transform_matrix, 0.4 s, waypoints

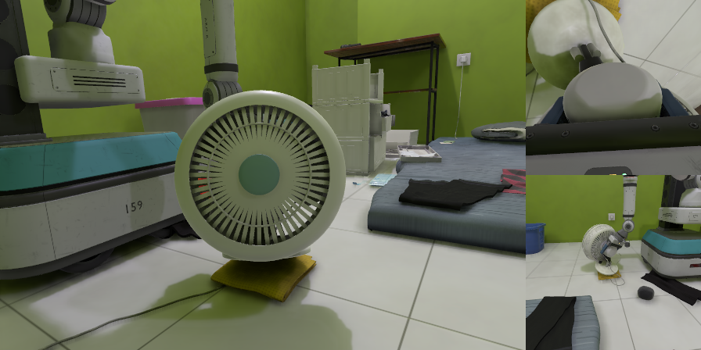R 75 -544 165, -17 -57 -80, 58 -72 38, 87. Camera -417 -866 309, 81 55 -19, 55 -83 -5
matrix: 0.794 0.583 -0.170 0.075 0.403 -0.715 -0.571 -0.544 -0.455 0.385 -0.803 0.165; gripper: 0.087

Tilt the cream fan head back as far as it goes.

matrix: 0.710 0.643 -0.287 0.078 0.367 -0.686 -0.629 -0.540 -0.601 0.341 -0.723 0.144; gripper: 0.078
